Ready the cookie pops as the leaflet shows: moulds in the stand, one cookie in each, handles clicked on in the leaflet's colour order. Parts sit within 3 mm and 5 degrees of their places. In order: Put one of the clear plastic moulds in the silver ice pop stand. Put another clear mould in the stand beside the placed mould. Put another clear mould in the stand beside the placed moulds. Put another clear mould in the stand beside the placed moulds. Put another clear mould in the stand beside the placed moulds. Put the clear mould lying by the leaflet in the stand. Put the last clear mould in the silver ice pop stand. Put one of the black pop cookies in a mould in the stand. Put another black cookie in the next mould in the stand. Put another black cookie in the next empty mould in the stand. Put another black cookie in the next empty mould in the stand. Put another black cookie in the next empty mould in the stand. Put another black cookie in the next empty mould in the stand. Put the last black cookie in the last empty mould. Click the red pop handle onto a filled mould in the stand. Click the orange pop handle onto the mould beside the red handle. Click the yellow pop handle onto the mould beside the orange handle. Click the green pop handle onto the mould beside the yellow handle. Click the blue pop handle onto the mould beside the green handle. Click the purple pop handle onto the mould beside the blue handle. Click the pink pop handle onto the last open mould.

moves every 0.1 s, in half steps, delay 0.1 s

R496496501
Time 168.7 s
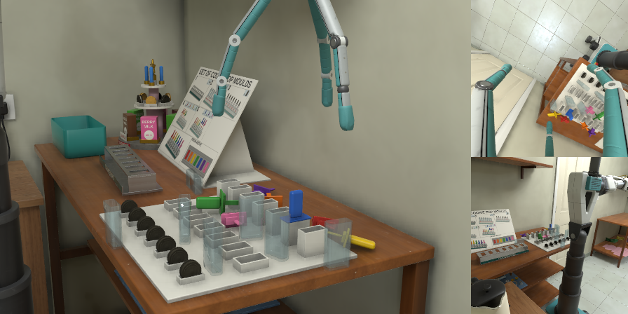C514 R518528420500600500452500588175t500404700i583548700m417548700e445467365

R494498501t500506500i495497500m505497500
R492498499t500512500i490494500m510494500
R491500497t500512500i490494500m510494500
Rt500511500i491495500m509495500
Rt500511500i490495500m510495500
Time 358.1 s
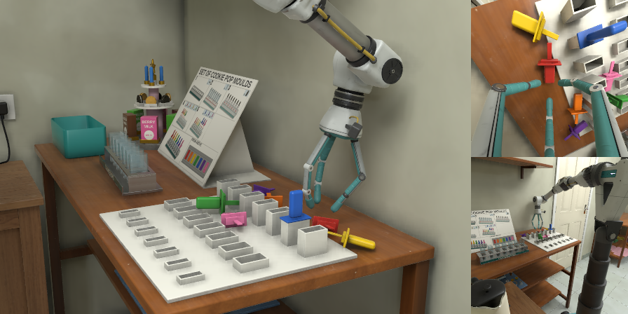C514 R543594522479598497410481539043t500472699i524514700m476514700e493477478

R487532496
R489522496t500503500i497498500m503499500
R491510495500500500500t500505500i495497500m504498500
Rt500505500i495497500m504498500
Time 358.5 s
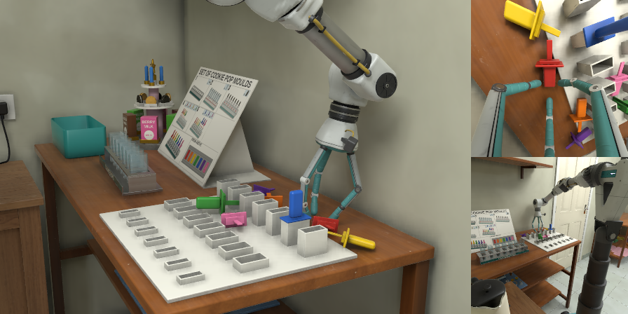C514 R541600522479598497410482539040t500474699i523513700m477513699e492480478

Rt500505500i495497500m504497500
Rt500505500i496498500m504497500
Rt500501499i497499499m502499499
hold
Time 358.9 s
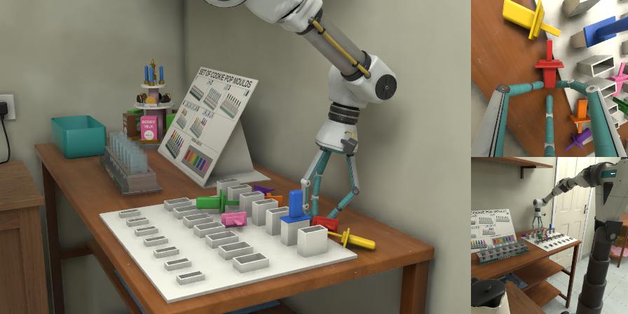C514 R541600522479598497410482539029t500479700i518511700m482510699e492480479

R496486499i499498499
R495474497t500501500
R495454493495500497500
R494440489491500493500
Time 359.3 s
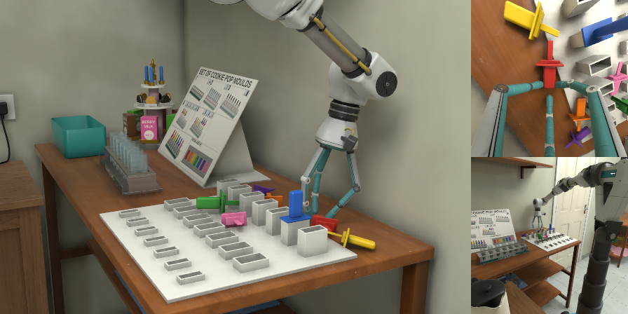C514 R541598522479598497410482539029t500478699i518510699m482510699e493479478

R493428485479498485500
R493424481470496479500
R492424477463496472500
R495428472462496470500
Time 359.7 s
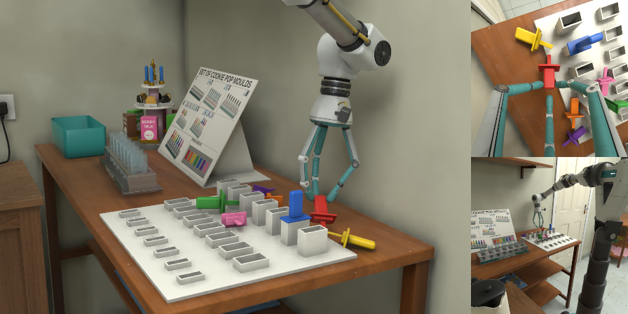C514 R541587518489598485408496539029t500478699i518510699m482510699e494471473

R496442474469496475500
R498458478477498482500
R498476488486498490500
hold
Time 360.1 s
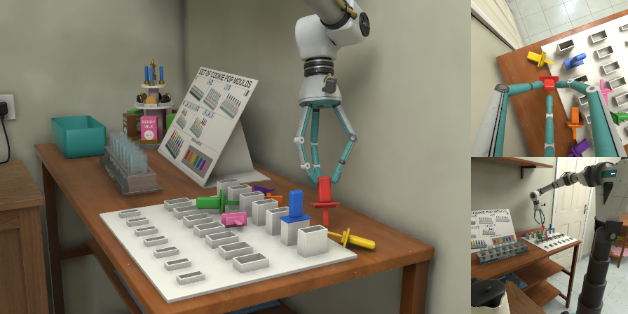C514 R542577513504595468408516536029t500478699i518510699m482510699e494466470

hold
hold
hold
hold
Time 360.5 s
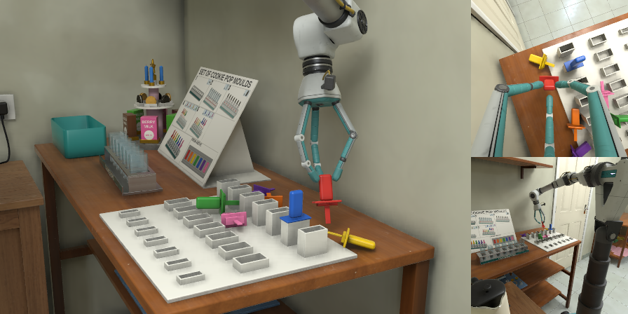C514 R542577513505594466408517536029t500478699i518510699m482510699e494466470

hold
R496496499
hold
hold
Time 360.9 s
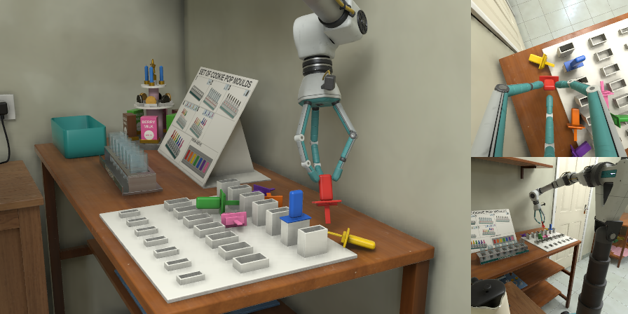C514 R542577513505594466408517536029t500478699i518510699m482510699e494466470

Rt500505499i495495498m504497499
Rt500509497i489492496m510494497
R498494498t500511497i487491495m512493496
Rt500511497i488490495
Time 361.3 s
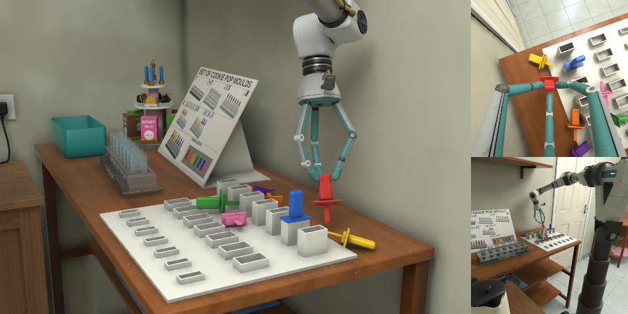C514 R542577513505594466408517536021t500480698i516511699m489506697e494466470

R498492498i490487496
Rm503499500
R490492502500498500500i491486496
R481490505500492502500
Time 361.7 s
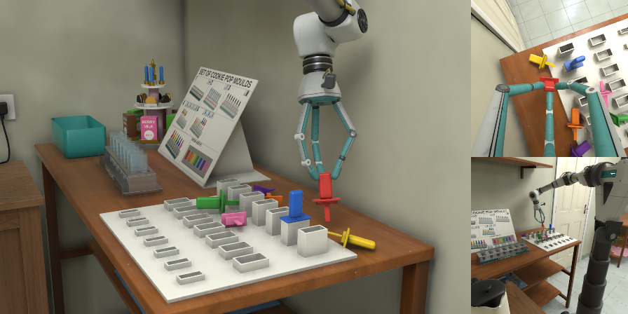C514 R542576513505594466408517536018t500481698i515511699m493504696e494466470

R462482513501482506500
R441468520502470512500
R418454530503458516500i491486496m502499499
R399442539505446519500
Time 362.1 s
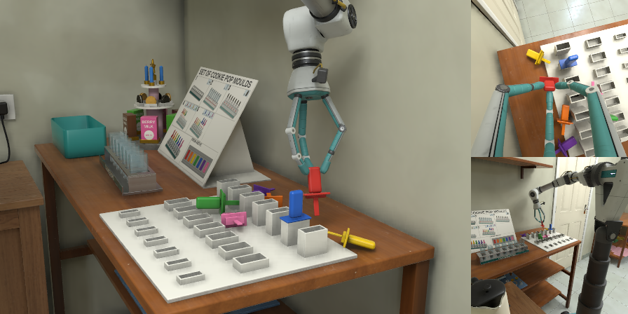C514 R535573516505594467404513524018t500481698i515511699m493504696e494464468

R388436545506440521500e498488474
R382432548506438521500e500496478
R382434548505436519500i490485495e498500488
R383434552505436519500
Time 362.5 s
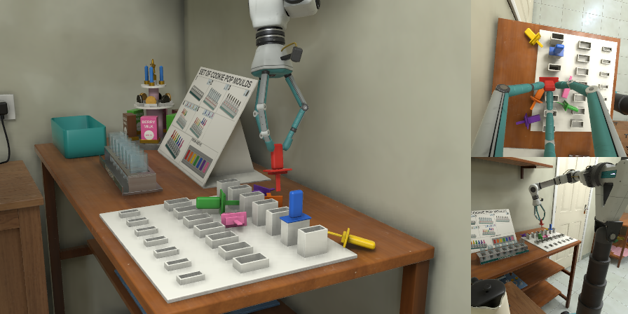C514 R516562524505596472401501488018t500481698i516510699m494504696e493461463

R384444556503434520500
R387454564505432519500
R389470576505432519500
R393482585505430519500
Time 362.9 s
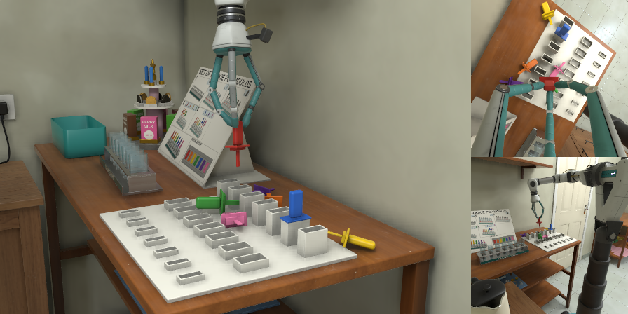C514 R496553535504597477414492449018t500481698i516510699m494504696e493461464

R396490593507428517500
R397494597507426517500
R396498595509426515500
R396498595508426513500
